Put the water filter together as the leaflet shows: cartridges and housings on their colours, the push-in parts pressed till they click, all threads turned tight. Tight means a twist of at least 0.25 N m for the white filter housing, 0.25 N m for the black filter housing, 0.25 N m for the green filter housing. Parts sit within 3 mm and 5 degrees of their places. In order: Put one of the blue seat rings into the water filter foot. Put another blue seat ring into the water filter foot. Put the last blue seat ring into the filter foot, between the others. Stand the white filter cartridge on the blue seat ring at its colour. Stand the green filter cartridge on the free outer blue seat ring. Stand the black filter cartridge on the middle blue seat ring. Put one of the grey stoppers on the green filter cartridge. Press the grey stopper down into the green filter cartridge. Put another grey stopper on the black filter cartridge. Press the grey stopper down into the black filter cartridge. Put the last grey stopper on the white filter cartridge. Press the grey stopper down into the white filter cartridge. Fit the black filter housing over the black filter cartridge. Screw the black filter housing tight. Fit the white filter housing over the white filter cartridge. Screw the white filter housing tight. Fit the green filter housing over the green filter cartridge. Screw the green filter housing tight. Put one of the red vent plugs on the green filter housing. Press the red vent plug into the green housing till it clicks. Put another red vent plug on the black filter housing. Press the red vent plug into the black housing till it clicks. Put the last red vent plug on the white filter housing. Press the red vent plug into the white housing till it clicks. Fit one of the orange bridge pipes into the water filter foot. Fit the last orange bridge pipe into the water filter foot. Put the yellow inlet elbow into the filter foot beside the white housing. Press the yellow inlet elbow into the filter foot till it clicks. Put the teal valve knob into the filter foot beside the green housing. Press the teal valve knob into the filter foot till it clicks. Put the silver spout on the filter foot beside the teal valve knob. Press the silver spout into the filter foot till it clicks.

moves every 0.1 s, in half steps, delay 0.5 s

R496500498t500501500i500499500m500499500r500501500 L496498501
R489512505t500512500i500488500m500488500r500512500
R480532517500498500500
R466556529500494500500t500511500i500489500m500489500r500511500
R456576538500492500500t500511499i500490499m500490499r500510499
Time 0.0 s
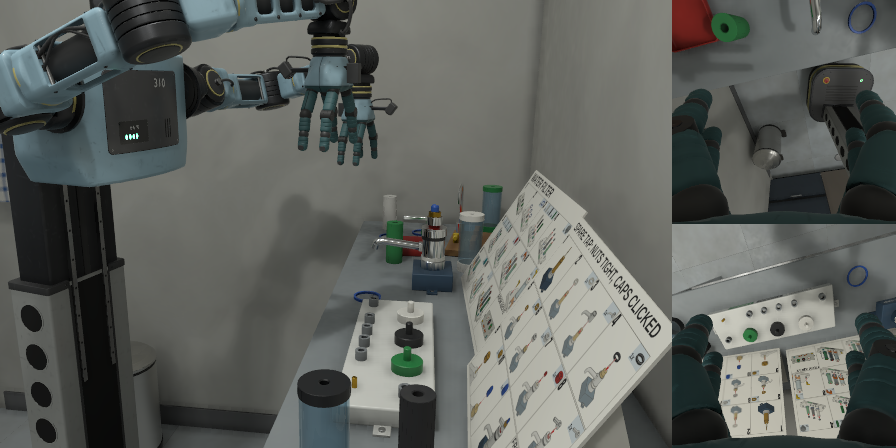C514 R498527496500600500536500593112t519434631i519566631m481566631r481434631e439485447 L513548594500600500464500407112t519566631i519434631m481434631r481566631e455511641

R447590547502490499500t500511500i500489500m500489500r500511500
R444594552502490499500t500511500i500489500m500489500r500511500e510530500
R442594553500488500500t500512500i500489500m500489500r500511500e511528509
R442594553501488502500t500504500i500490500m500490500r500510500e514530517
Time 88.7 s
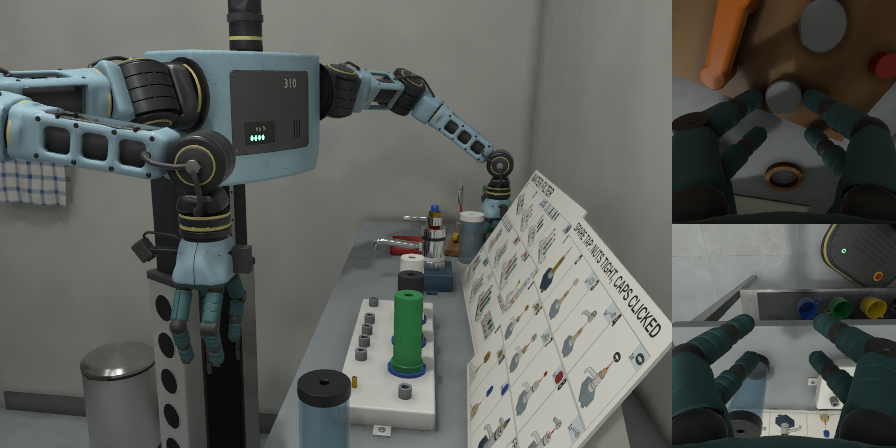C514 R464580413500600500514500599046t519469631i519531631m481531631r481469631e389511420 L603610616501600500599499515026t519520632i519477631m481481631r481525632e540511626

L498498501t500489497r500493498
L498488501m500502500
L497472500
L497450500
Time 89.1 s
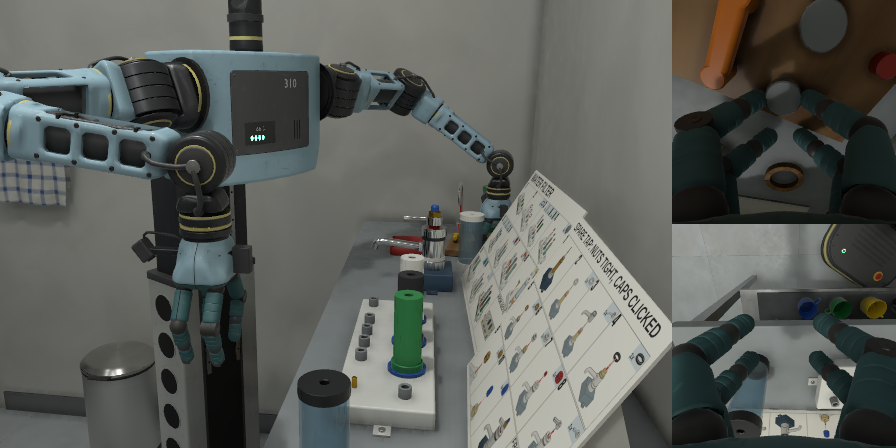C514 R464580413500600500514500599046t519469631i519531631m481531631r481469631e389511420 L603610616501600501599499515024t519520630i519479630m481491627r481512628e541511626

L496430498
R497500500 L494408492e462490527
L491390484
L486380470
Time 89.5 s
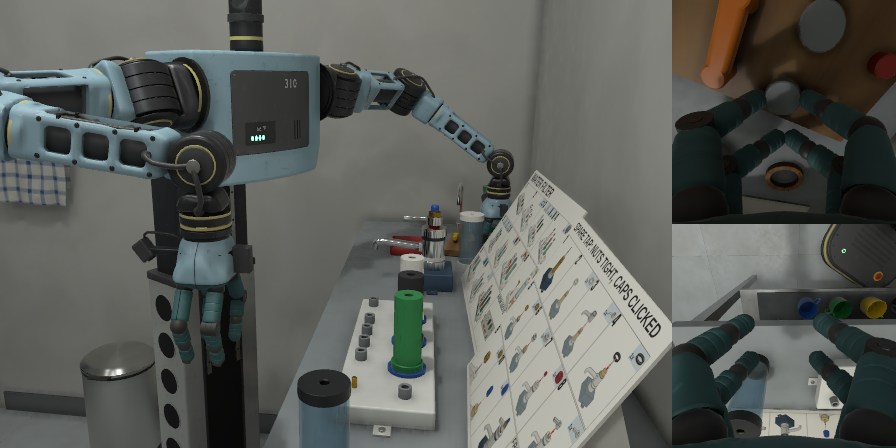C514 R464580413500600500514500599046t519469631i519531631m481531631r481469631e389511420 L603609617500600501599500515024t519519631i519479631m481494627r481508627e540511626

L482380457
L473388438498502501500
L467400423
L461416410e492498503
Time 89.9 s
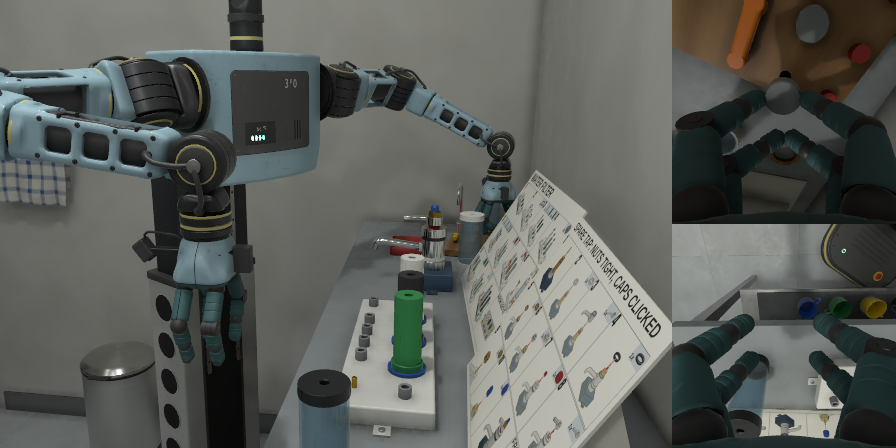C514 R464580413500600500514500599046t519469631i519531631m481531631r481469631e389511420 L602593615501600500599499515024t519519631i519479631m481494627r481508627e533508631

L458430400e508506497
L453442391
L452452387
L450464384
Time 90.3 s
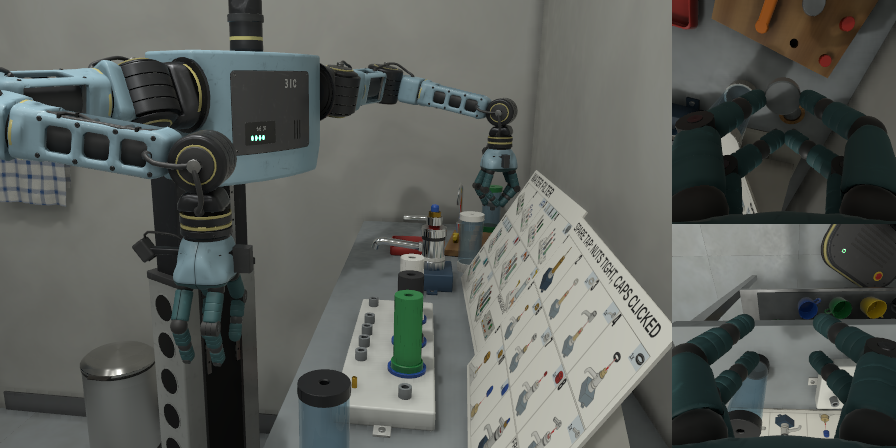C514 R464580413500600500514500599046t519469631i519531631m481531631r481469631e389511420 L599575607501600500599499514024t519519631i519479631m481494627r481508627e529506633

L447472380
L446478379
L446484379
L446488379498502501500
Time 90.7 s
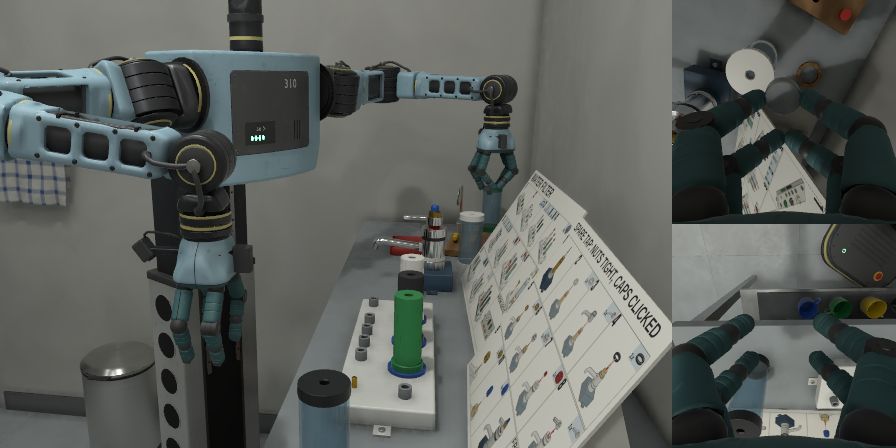C514 R464580413500600500514500599046t519469631i519531631m481531631r481469631e389511420 L592563589501600500599499514024t519519631i519479631m481494627r481508627e528507633

L445492380
L445494380
L445496380
L443500378e577512411
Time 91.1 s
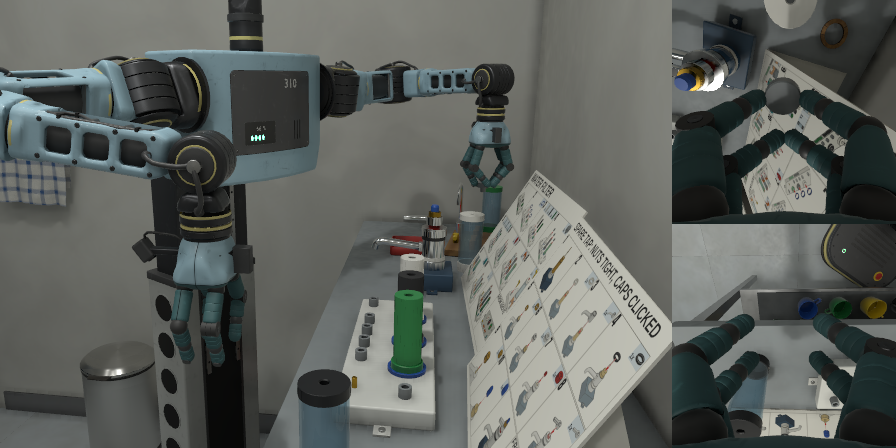C514 R464580413500600500514500599046t519469631i519531631m481531631r481469631e389511420 L583558568501600501599499514024t519519631i519479631m481494627r481508627e535507630

L445502377e573510399
L446504379e566506392
L445504380
L443506381
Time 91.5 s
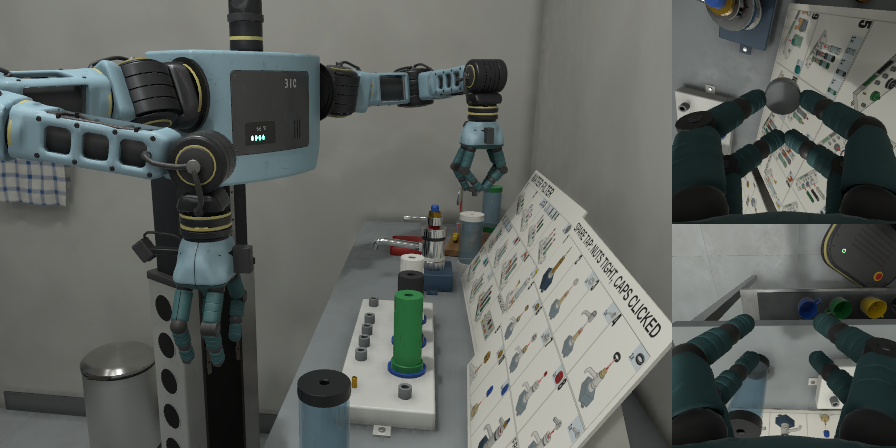C514 R464580413500600500514500599046t519469631i519531631m481531631r481469631e389511420 L573557547501600501599499513024t519519631i519479631m481494627r481508627e547509620

L443506381
L446508382
L446510382498502501500
L445512380
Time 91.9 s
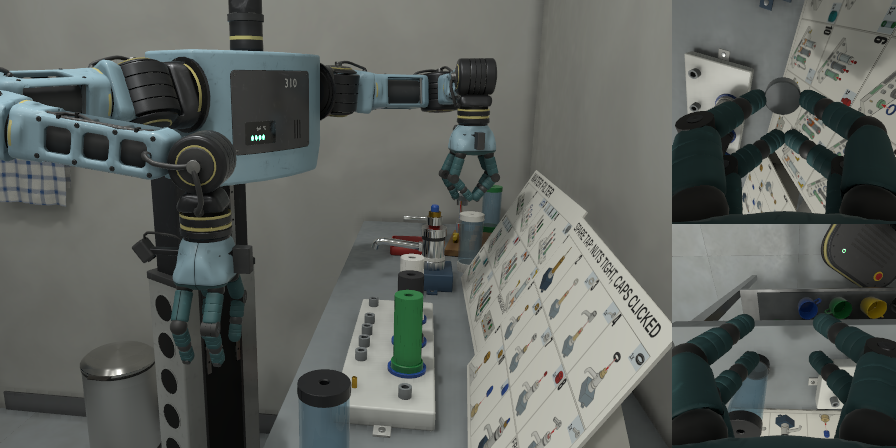C514 R464580413500600500514500599046t519469631i519531631m481531631r481469631e389511420 L562557522501600501599499513024t519519631i519479631m481494627r481508627e563511598

L445514380e493502368
L445514380e482496371
L446514382e472500378
L445516384
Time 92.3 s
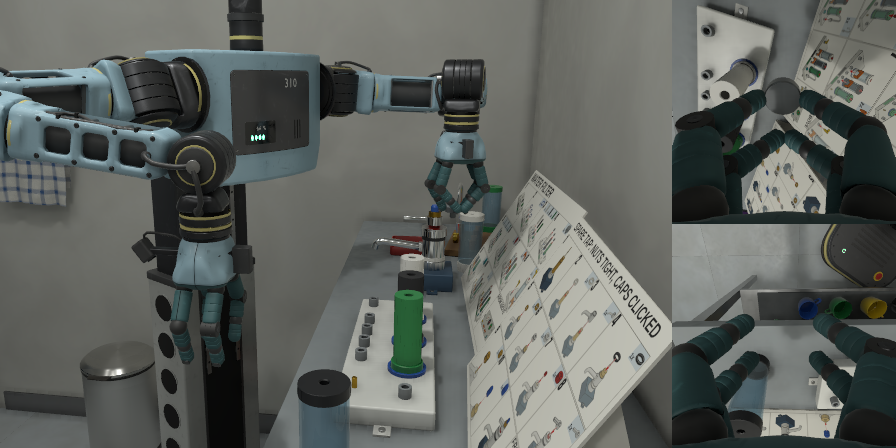C514 R464580413500600500514500599046t519469631i519531631m481531631r481469631e389511421 L553559501500600501599500513024t519519631i519479631m481494627r481508627e568513575

L445518384
L445522384
L448524388
L456528406
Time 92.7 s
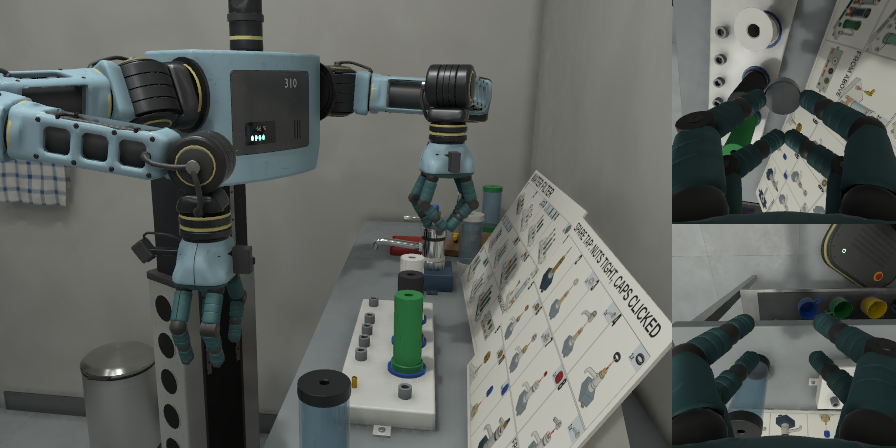C514 R464580413500600500514500599046t519469631i519531631m481531631r481469631e389512421 L543561479500600501599500513024t519519631i519479631m481494627r481508627e565513552

L466530428496502498500
L480522458
hold
hold
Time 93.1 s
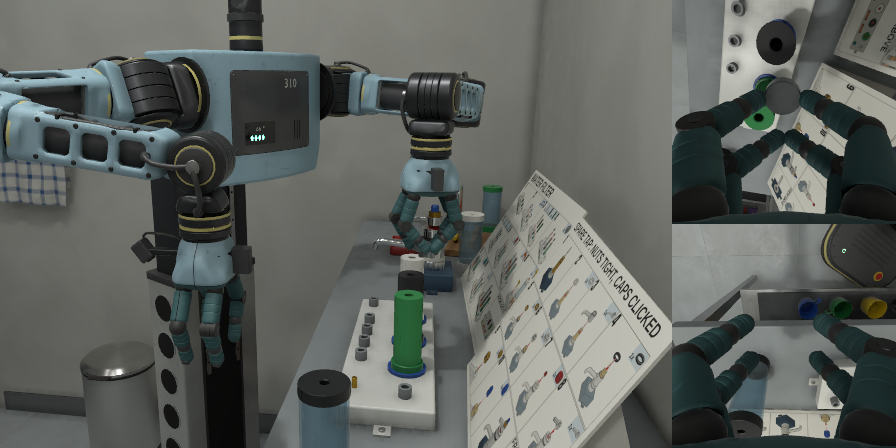C514 R464580413500600500514500599046t519469631i519531631m481531631r481469631e389511421 L533565458499600502599500513024t519519631i519479631m481494627r481508627e555514531

hold
hold
hold
hold
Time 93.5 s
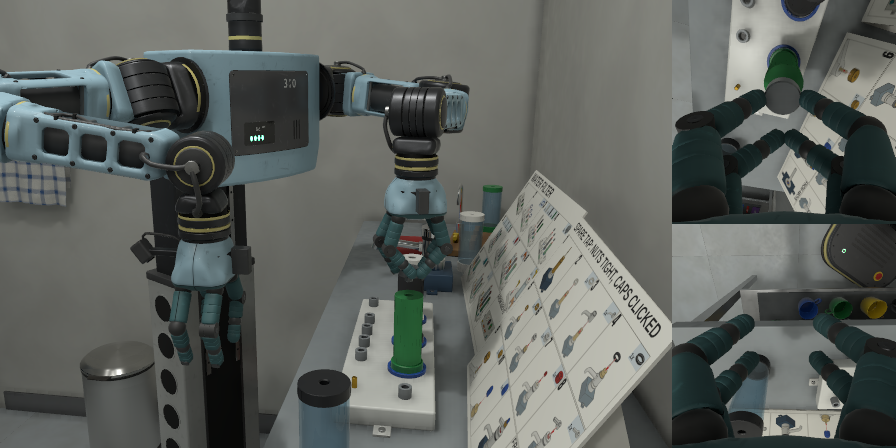C514 R464580413500600500514500599046t519469631i519531631m481531631r481469631e389511421 L528569448500600501599500512024t519519631i519479631m481494627r481508627e548515523

L501500504
L502500506
Li500518494m500502499
hold
hold
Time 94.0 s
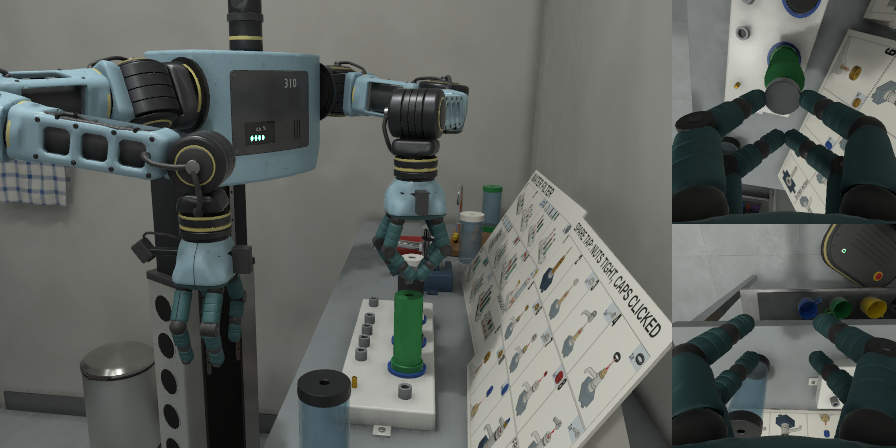C514 R464580413500600500514500599046t519469631i519531631m481531631r481469631e389511421 L529569448500600500599500512024t519519631i519479631m481494627r481508627e548515523

L501508504
L501520504501500502500
L501526504
L500524503
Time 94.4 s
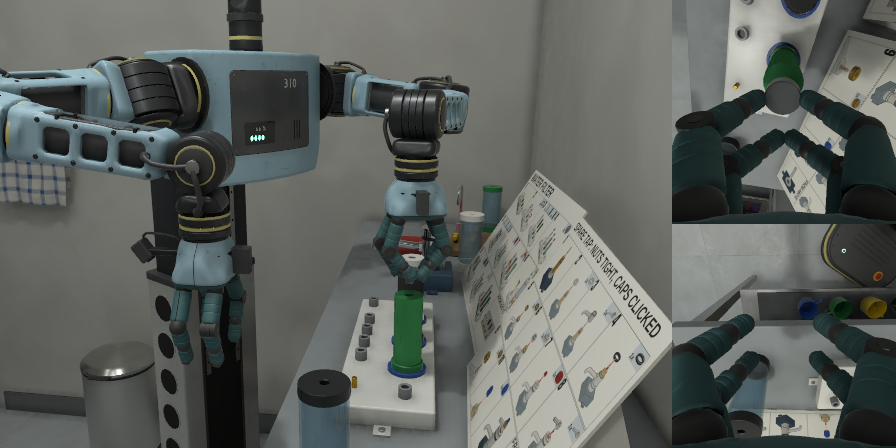C514 R464580413500600500514500599046t519469631i519531631m481531631r481469631e389511421 L529569448500600500599500512024t519519631i519479631m481494627r481508627e548515523

L500520503
L500518503
hold
L501508504
hold
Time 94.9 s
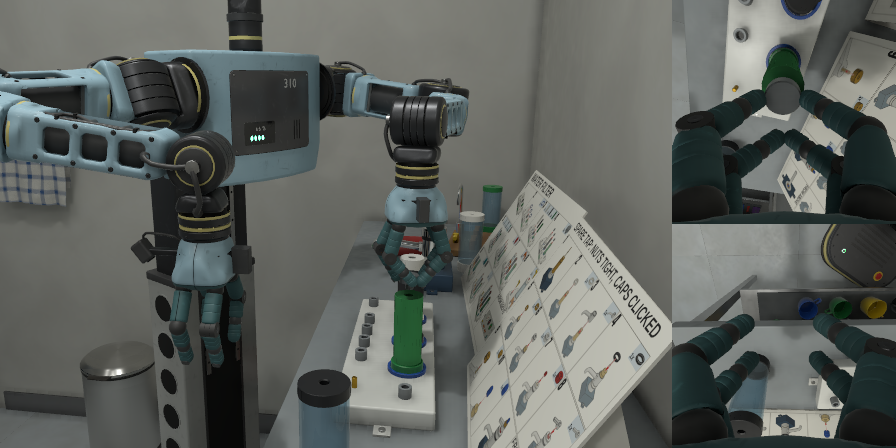C514 R464580413500600500514500599046t519469631i519531631m481531631r481469631e389511421 L529573449500600501599500512024t519519631i519479631m481494627r481508627e548517523

hold
hold
L500504503t500495498i500509497m500501499r500499499
Lt500501500i500501500m500499500r500499500
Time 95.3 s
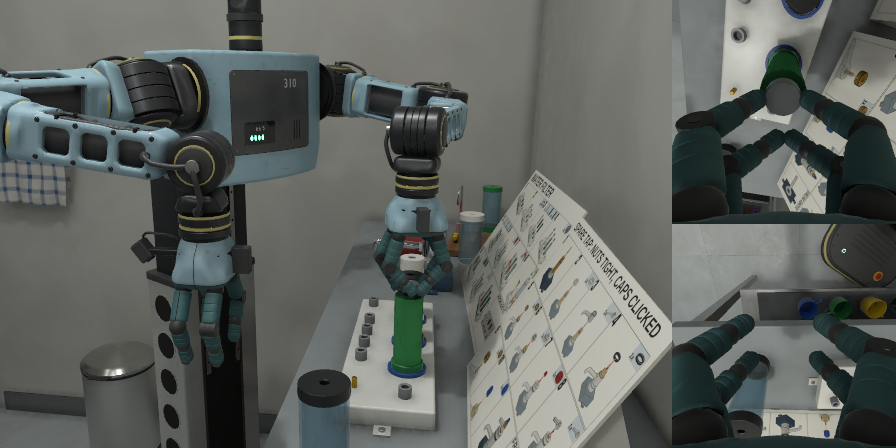C514 R464580413500600500514500599046t519469631i519531631m481531631r481469631e389511421 L529575449500600501599500512024t519519631i519479631m481494627r481508627e548518523

Lt500502500i500498500m500498500r500502500
L500500503t500504500i500496500m500496500r500504500
L500482503t500506500i500494500m500489502r500511502
L500466503m500486503r500513503
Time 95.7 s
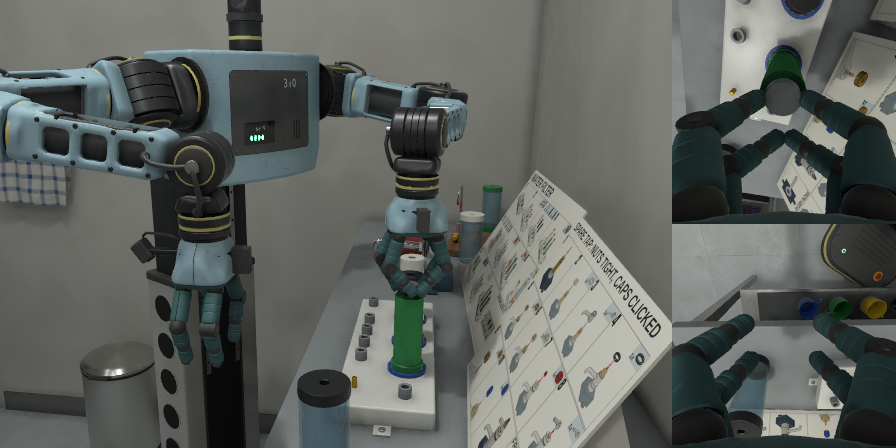C514 R464580413500600500514500599046t519469631i519531631m481531631r481469631e389511420 L529575449500600501599500512024t519519631i519479631m481494627r481508627e548518523

L498466504t500502500i500499500m500487503r500512503
L495480503i500501500m500491502r500508502
Li500502500m500494502r500505501
Lr500503501
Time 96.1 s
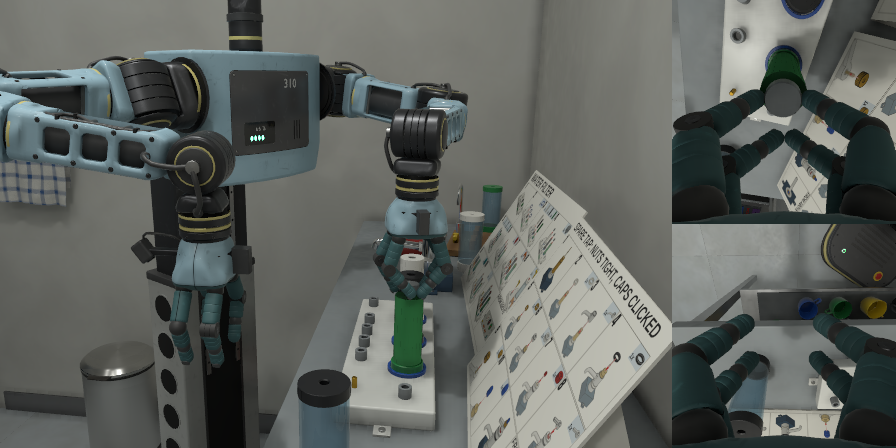C514 R464580413500600500514500599046t519469631i519531631m481531631r481469631e389511421 L529576448500600501599500512031t519523631i519476631m481491627r481510627e548518523

L500498503
hold
Lr500501500
Lt500496500i500505500m500505500r500495500
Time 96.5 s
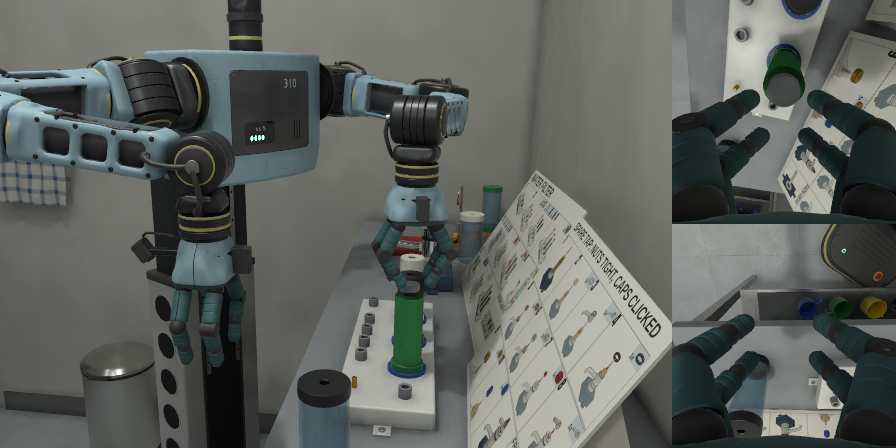C514 R464580413500600500514500599046t519469631i519531631m481531631r481469631e389511421 L529571449500600501599500512037t519526631i519473631m481478630r481522630e548516523

L500498503499500498500
Lt500496500i500505500m500505500
Lt500496500i500505500m500505500r500495500
Lt500496500i500505500m500505500r500495500
Lt500496500i500505500m500505500r500495500
Lt500496500i500505500m500505500r500495500
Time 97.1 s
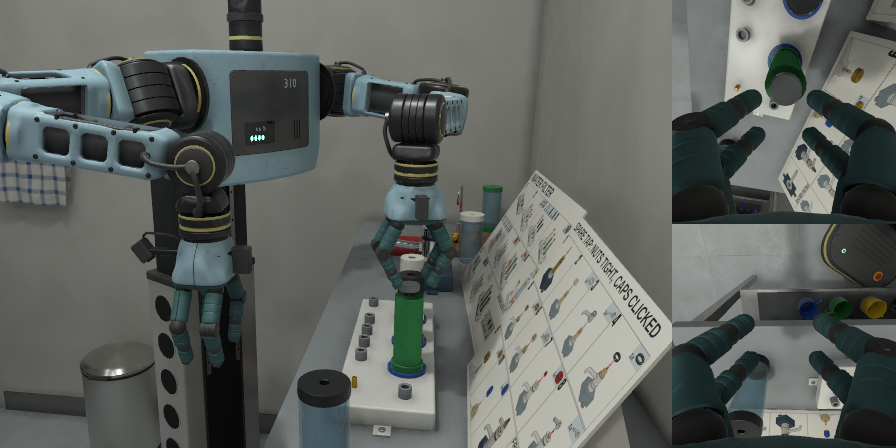C514 R464580413500600500514500599046t519469631i519531631m481531631r481469631e389511421 L529571448500600501599500512034t519525631i519475631m481476631r481524631e548516523

Lt500496500i500505500m500505500r500495500
Lt500496500i500505500m500505500r500495500
Lt500496500i500505500m500505500r500495500
Lt500496500i500505500m500505500r500495500
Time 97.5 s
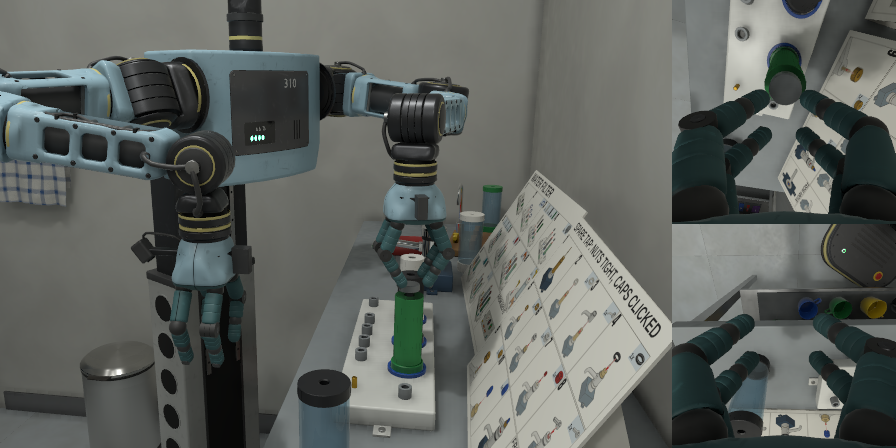C514 R464580413500600500514500599046t519469631i519531631m481531631r481469631e389511421 L529571448500600500599500512022t519520631i519481631m481482631r481518631e548516523

L501502504t500496500i500505500m500505500r500495500
L501506504t500496500i500505500m500505500r500495500
L501512504t500496500i500505500m500504500r500496500
L500518503t500496501
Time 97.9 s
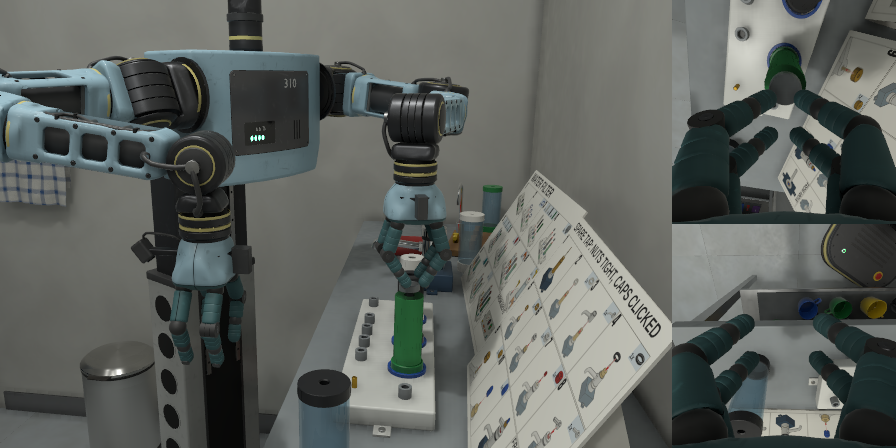C514 R464580413500600500514500599046t519469631i519531631m481531631r481469631e389511421 L529571448500600500599500512011t519515631i519487631m481488631r481512631e548516523

L500530503t500496501i500502500
L498542504t500499499i500503499m500505498r500496498
L498542504t500494497i500510496m500511495r500489495
L498538504t500490496i500516493m500517492r500483492
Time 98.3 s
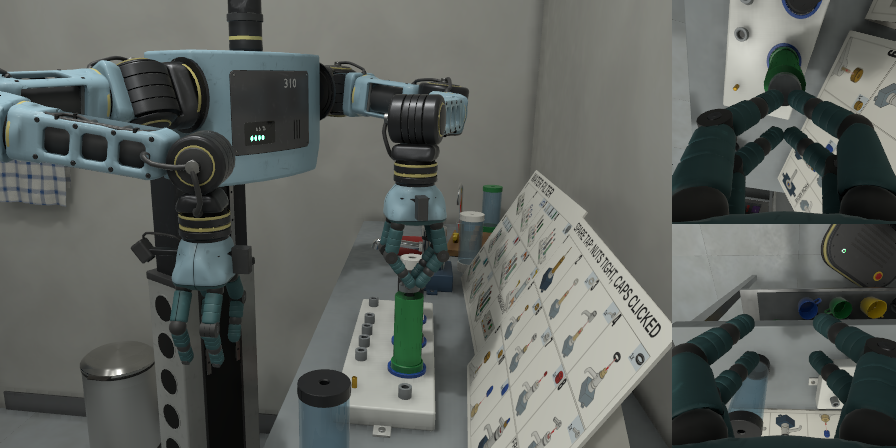C514 R464580413500600500514500599046t519469631i519531631m481531631r481469631e389511421 L529571448500600500599500512000t519509631i519493631m481493631r481507631e548516523

Lt500489496i500516493m500519491r500481491
L503532500
L501518502i500515493
L502498503m500518490
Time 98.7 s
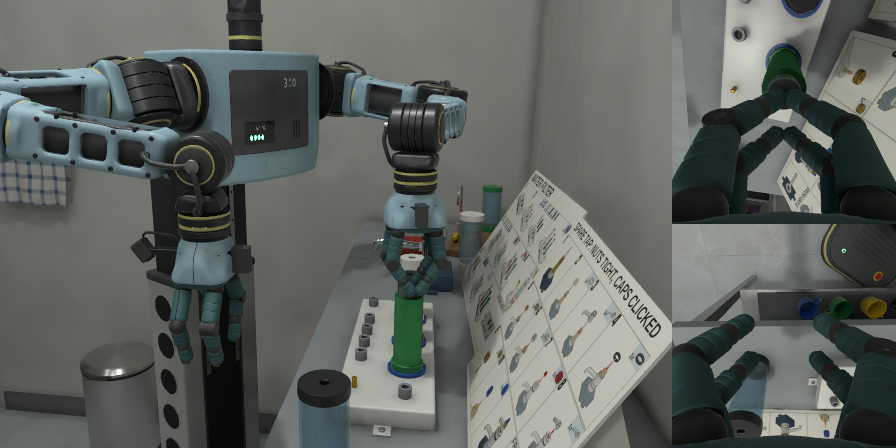C514 R464580413500600500514500599046t519469631i519531631m481531631r481469631e389511420 L529574448500600500599500512000t519508631i519495631m481494632r481507632e547518522

L502464503
L501432502
L498434504
hold
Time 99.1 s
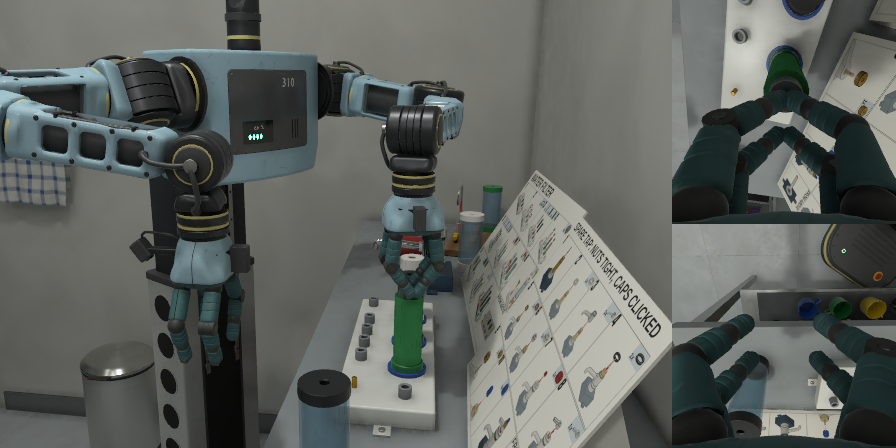C514 R463580413500600500514500599046t519469631i519531631m481531631r481469631e389511420 L528575449501600501599499512000t519507630i519497630m481495632r481505632e547518522

L496488505
hold
hold
L511488529m500517491r500483491
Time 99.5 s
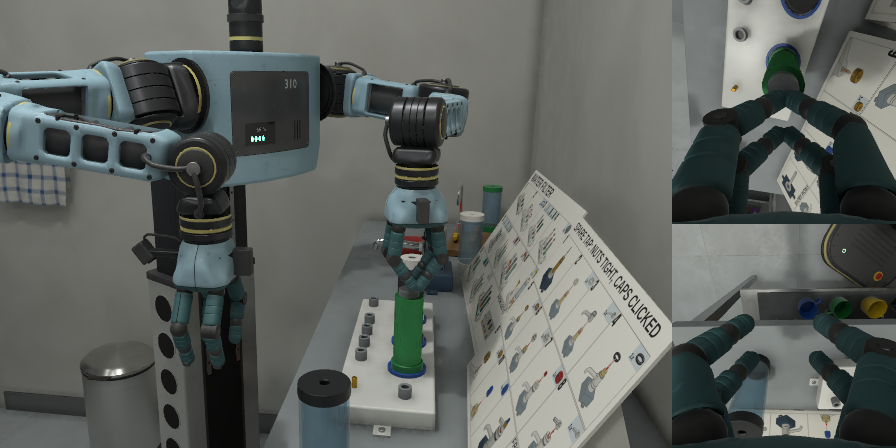C514 R464581412500600501514500599046t519469631i519531631m481531631r481469631e389511421 L529568448500600501599500512000t519507631i519496631m481495632r481505632e548514523

L522476558t500498497i500506495m500508494r500492494
L535472591500498500500t500512500i500489500m500490499r500510499
L542478612t500521501i500476501m500477500r500522500
L547486621500498500500t500520501i500476501m500477500r500523500
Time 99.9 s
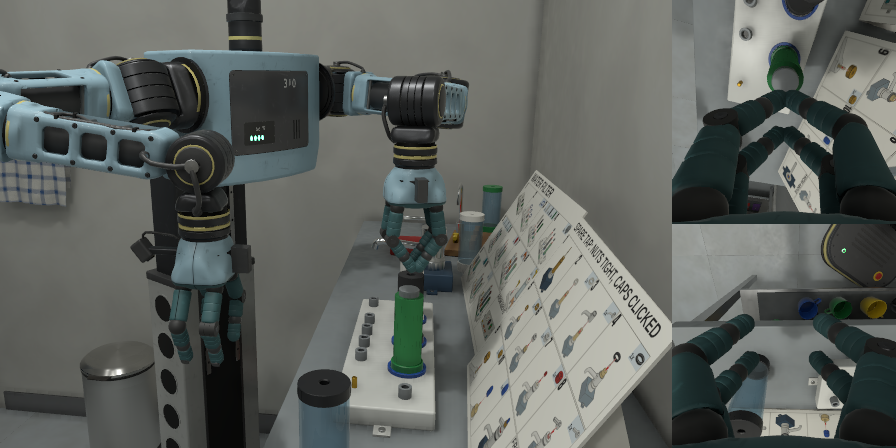C514 R464580413500600500514500599046t519469631i519531631m481531631r481469631e389511421 L529565448500600500599500512000t519507631i519496631m481495632r481505632e548513523

L549488625500498500500m500484500r500516500
L549492625t500504500
L547492626503498500500
L547494626503498500500i500499500
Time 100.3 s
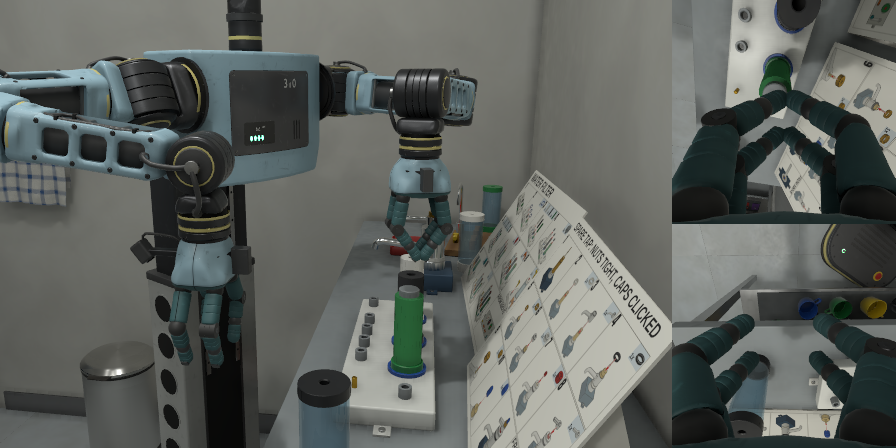C514 R464580413500600500514500599046t519469631i519531631m481531631r481469631e389511421 L533561459501600500599500512004t519513630i519492630m481491631r481509630e558512535

L549494625i500501500m500501500r500499500
L550498626503498500500i500501500m500501500r500499500
L550498626503496500500
L550500626
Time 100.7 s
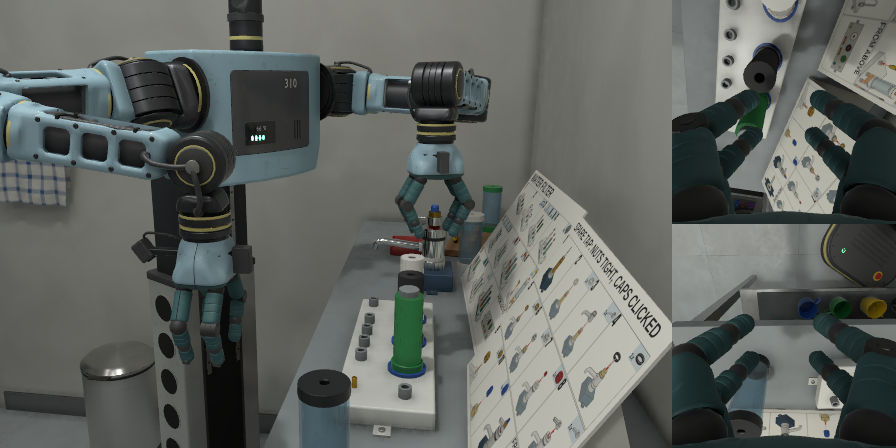C514 R464580413500600500514500599046t519469631i519531631m481531631r481469631e389511421 L541560477501600498599499513040t519529631i519472631m481472631r481528631e565513551

L549500625
L549500625501498502500
L549502625
L549504625503498500500
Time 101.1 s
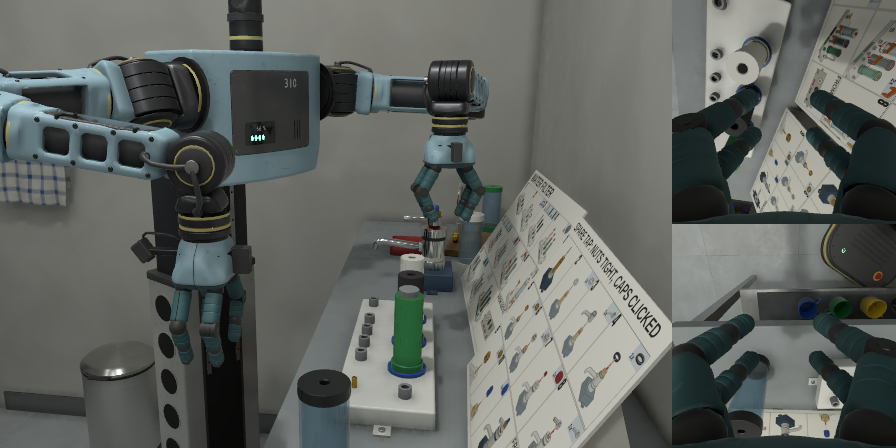C514 R464580413500600500514500599046t519469631i519531631m481531631r481469631e389511421 L551559502501600499599499515041t519529631i519472631m481472631r481528631e568513580

L549504625503498500500
L549506625
L549506625502498499500
L551508623502496499500
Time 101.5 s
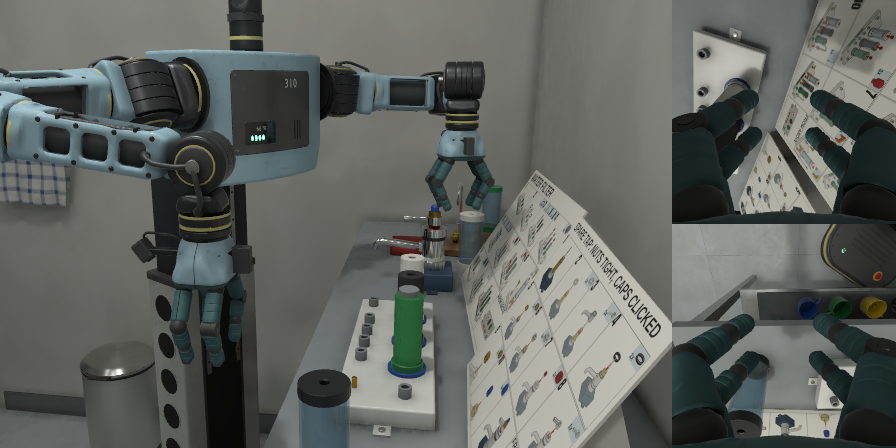C514 R464580413500600500514500599046t519469631i519531631m481531631r481469631e389511421 L559559521501600499599500516040t519529631i519472631m481472631r481528631e563512598

L549510622e427492559
L549512622e429494548
L549514622502498499500
L549516622
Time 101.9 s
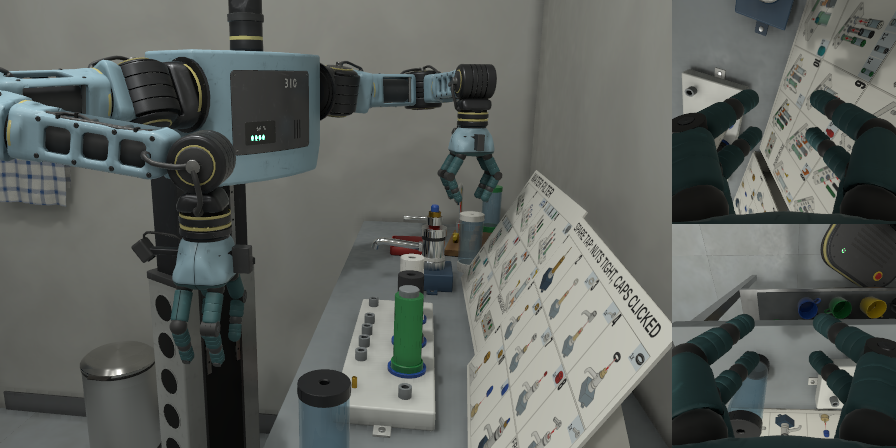C514 R464580413500600500514500599046t519469631i519531631m481531631r481469631e389511421 L568559543500600499599501517040t519529631i519472631m481472631r481528631e550510618

L549520622502498499500
L551524621502498499500
L551526621502498499500
L550530619502498499500e483500507
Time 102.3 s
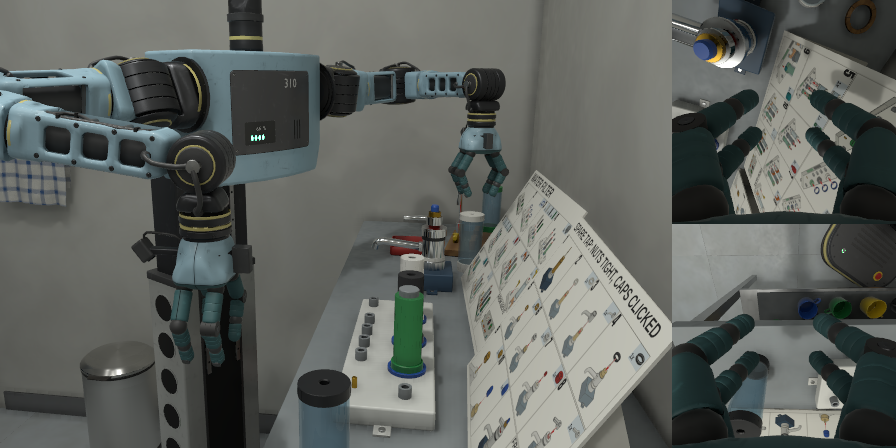C514 R464580413500600500514500599046t519469631i519531631m481531631r481469631e389511420 L578561564500600499598500519040t519529631i519472631m481472631r481528631e536507629

L549536617502498499500e492502503
L548542616502496499500e506506498
L547550611e514510495
L545562605
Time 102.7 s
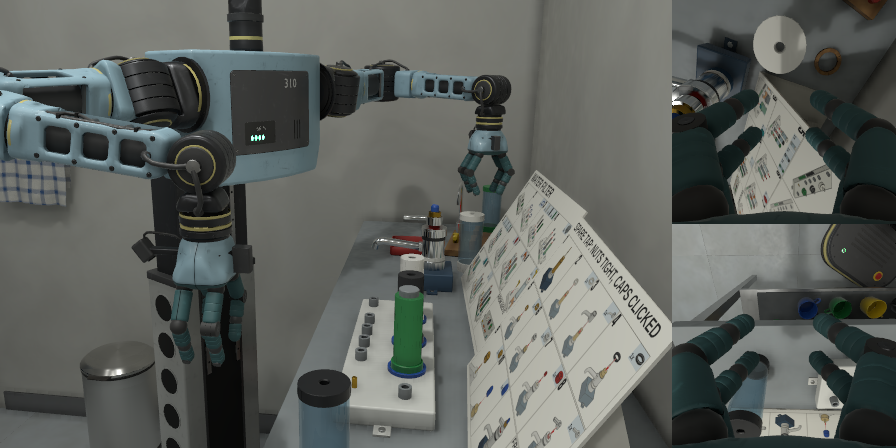C514 R464580413500600500514500599046t519469631i519531631m481531631r481469631e389511420 L587565586500600499598501520040t519529631i519472631m481472631r481528631e527505634

L542574598
L535586581503498498500
L528592564
L516586540
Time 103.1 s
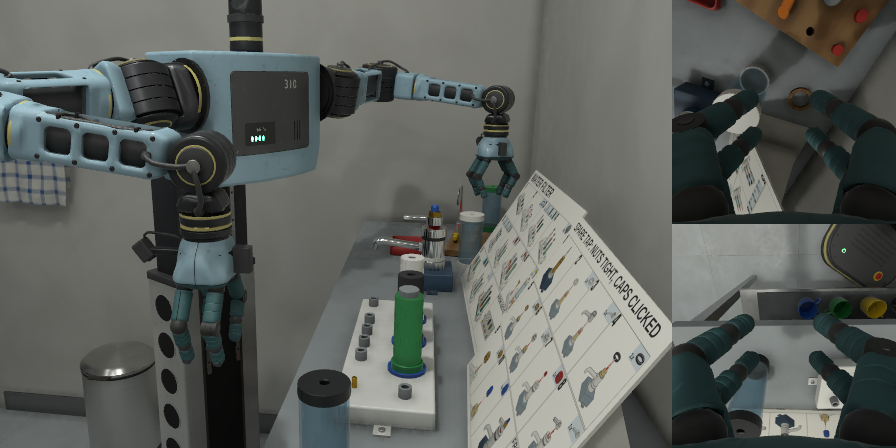C514 R464580413500600500514500599046t519469631i519531631m481531631r481469631e389512420 L597571607499600499598501521040t519529631i519472631m481472631r481528631e526506634

L508568521
L501542509
hold
hold
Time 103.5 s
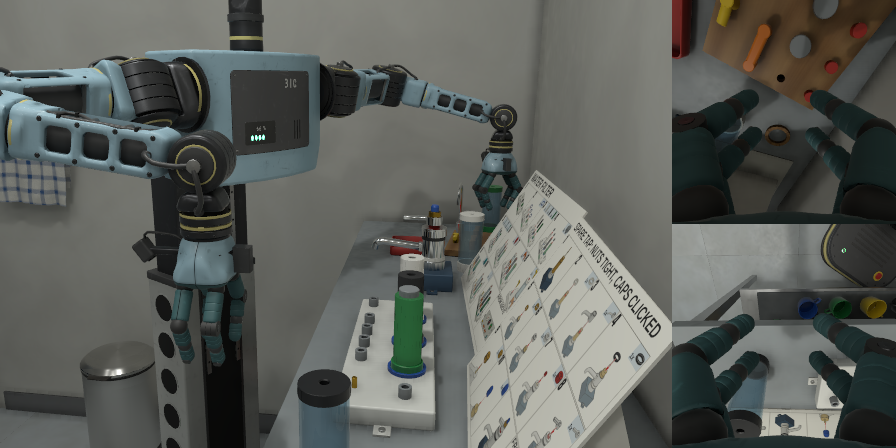C514 R464580413500600500514500599046t519469631i519531631m481531631r481469631e389511420 L605586625499600499597501523040t519529631i519472631m481472631r481528631e534508631

hold
hold
hold
L499498498
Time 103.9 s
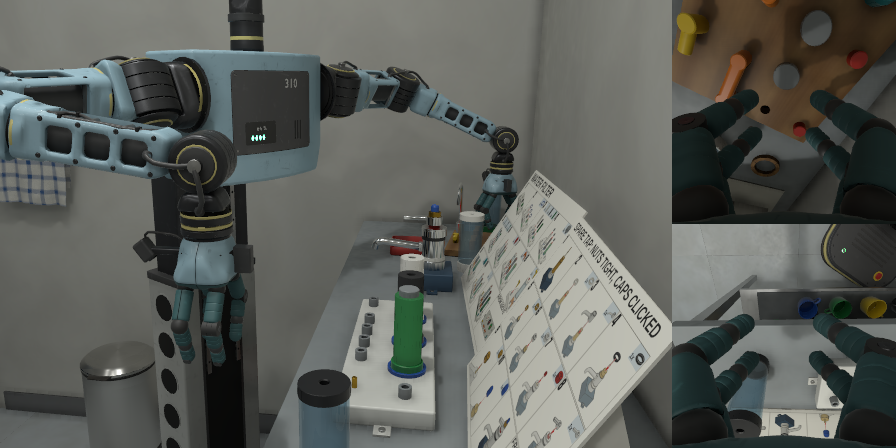C514 R464580413500600500514500599046t519469631i519531631m481531631r481469631e389511420 L607597629499600499597501523040t519529631i519472631m481472631r481528631e537510628

L498498497
hold
hold
hold
L496518501500506500500
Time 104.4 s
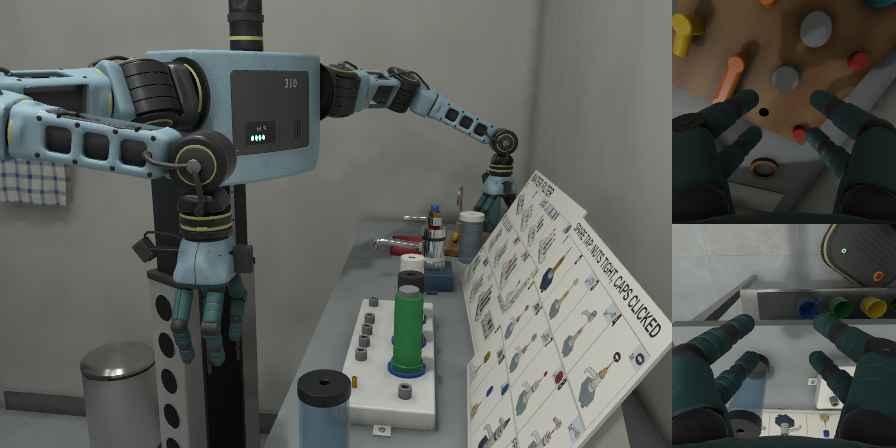C514 R464580413500600500514500599046t519469631i519531631m481531631r481469631e389511420 L607598630500600500597500523040t519529631i519472631m481472631r481528631e538510628

L496538501500514500500
L494552502500514500500
L496554501500510500500
L498546501
L498534501
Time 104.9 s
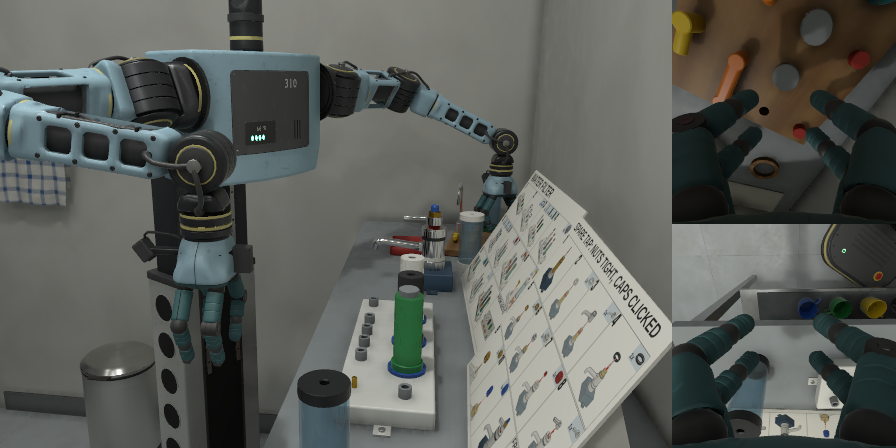C514 R464580413500600500514500599046t519469631i519531631m481531631r481469631e389511420 L607597629500600500597500523040t519529631i519472631m481472631r481528631e538510628

L498520501
hold
hold
hold
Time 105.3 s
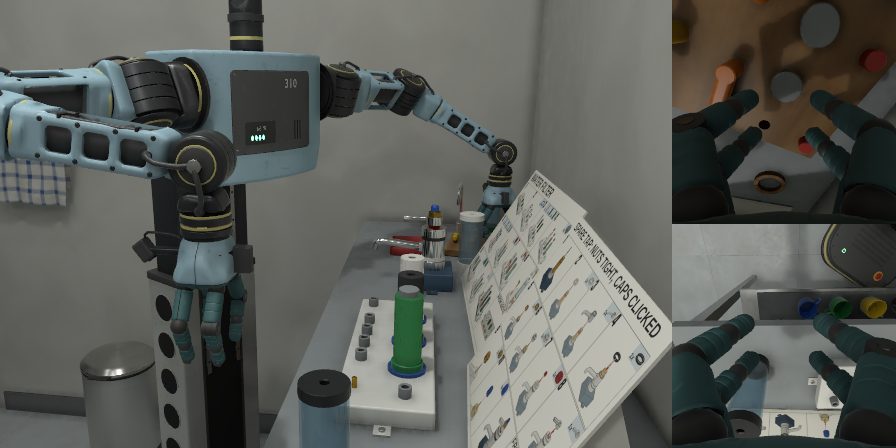C514 R464580413500600500514500599046t519469631i519531631m481531631r481469631e389511420 L607607629500600500599500516040t519529631i519472631m481472631r481528631e542512625

Lt500499500m500499500
Lt500494500i500506500m500505500r500494500
L497502500t500488500i500512500m500512500r500488500
hold
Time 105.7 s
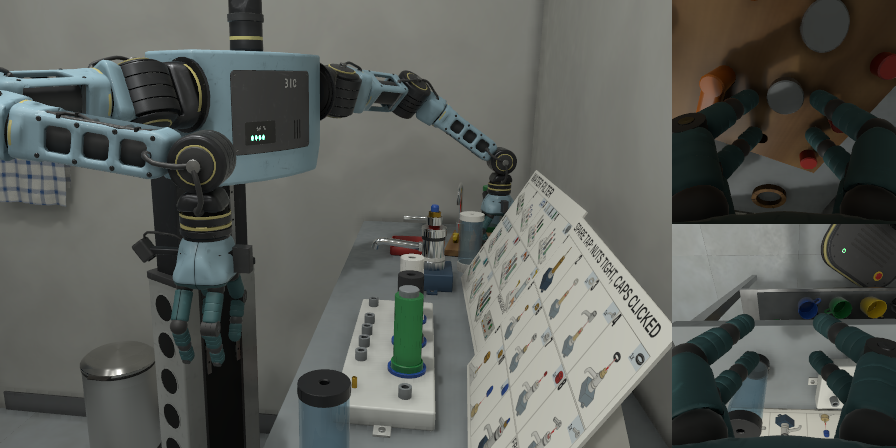C514 R464580413500600500514500599046t519469631i519531631m481531631r481469631e389511420 L607610629500600500599500515040t519528631i519472631m481472631r481528631e543513624

L496502501t500497499i500503499m500504499r500497499
Lt500492497i500508497m500507497r500493497
Lt500488496i500515494m500511495r500488495
Lt500488496m500512495r500487495
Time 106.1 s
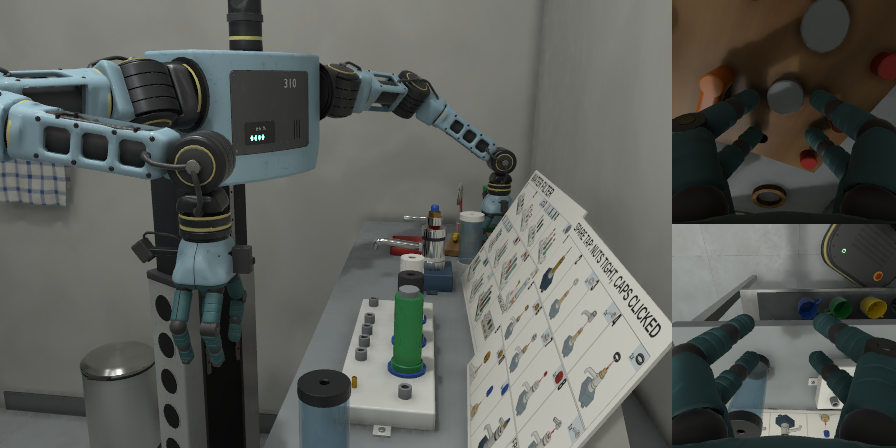C514 R464580413500600500514500599046t519469631i519531631m481531631r481469631e389511420 L607610629500600500599500515037t519528631i519474631m481473631r481526631e543513624

Lt500489497i500516495m500509497
L497498500t500489497
L497486500r500498500
L497470500
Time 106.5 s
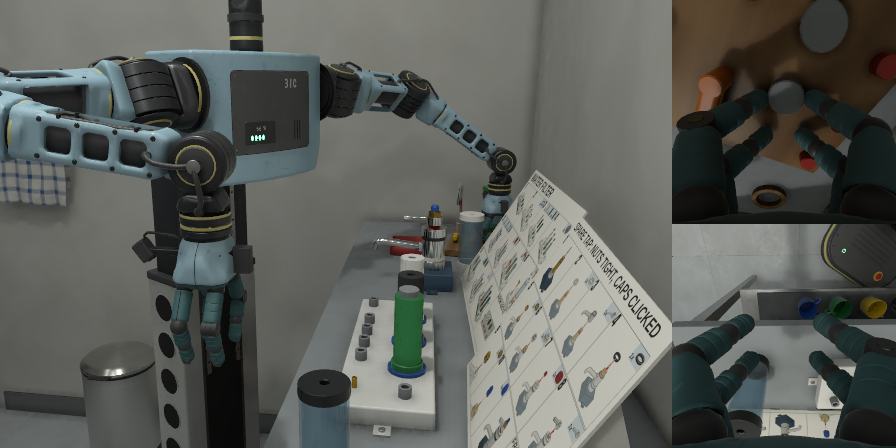C514 R464580413500600500514500599046t519469631i519531631m481531631r481469631e389511420 L607610630500600500599500515026t519523631i519480630m481484630r481516629e543513624

L496446498
L494426495
L489404481500502500500e454482532
L483388466e447484533
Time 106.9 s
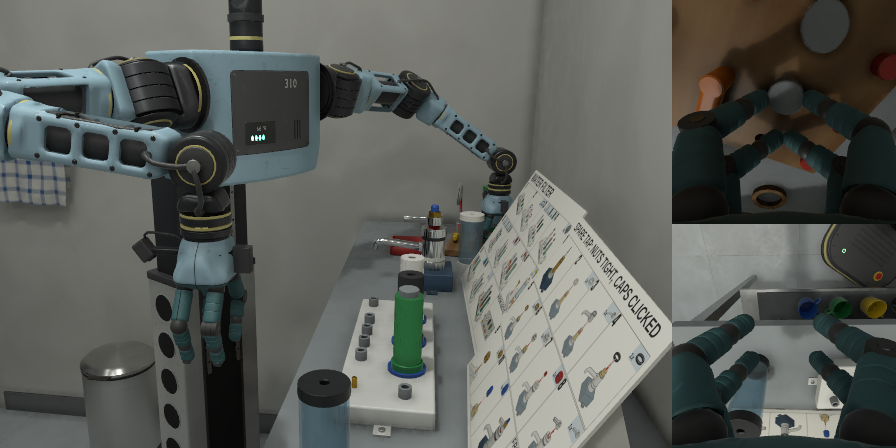C514 R464580413500600500514500599046t519469631i519531631m481531631r481469631e389511420 L607610630500600500599500515024t519521630i519481631m481493626r481507626e543513624

L474384445500504500500
L466390428500506500500
L458404412498506501500
L454418400498506501500
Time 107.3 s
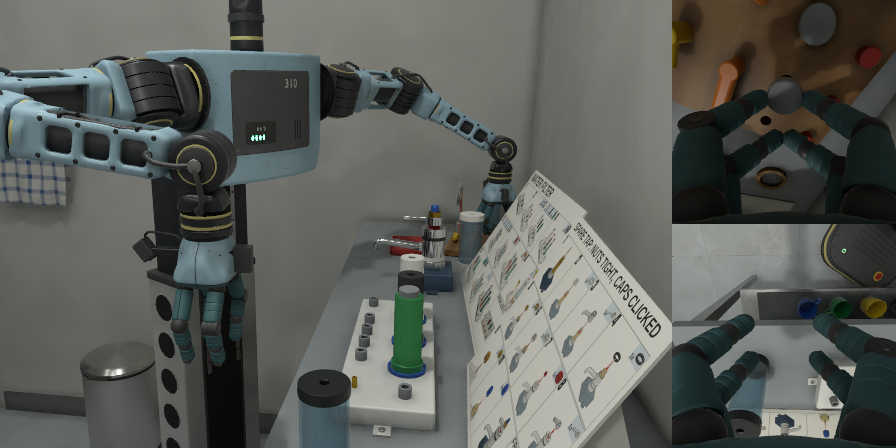C514 R464580413500600500514500599046t519469631i519531631m481531631r481469631e389511420 L606598628500600500599500515024t519521630i519481631m481493627r481507627e537510629

L448432392498506501500
L446444386498506501500e492500503
L443454381500506503500i500517494e500502500
L442462380500506503500e514506495
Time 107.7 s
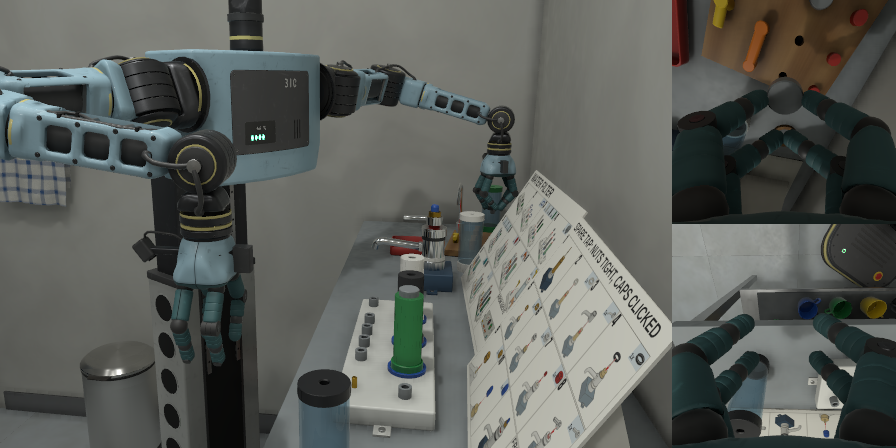C514 R464580413500600500514500599046t519469631i519531631m481531631r481469631e389511420 L602580619501600500599499512024t519521630i519480631m481493627r481507627e530507633

L441468378500506503500e525504490
L441472375498508501500e536504485
L439478376497508502500e545506478
L439482376497506502500e557508470
